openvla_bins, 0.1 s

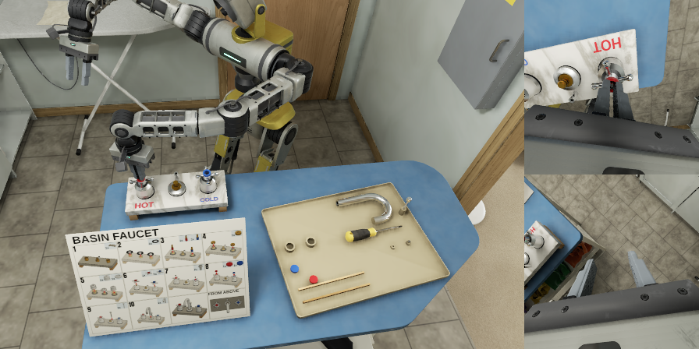R -591 -307 1195, -24 89 38, -90 -35 25, 52. L -375 2 1144, -5 65 76, -96 -23 14, 7. Base. Camera 1040, 5 -64 -76

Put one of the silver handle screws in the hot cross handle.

128 128 128 128 128 128 120 128 128 128 128 128 128 52 128 128 128
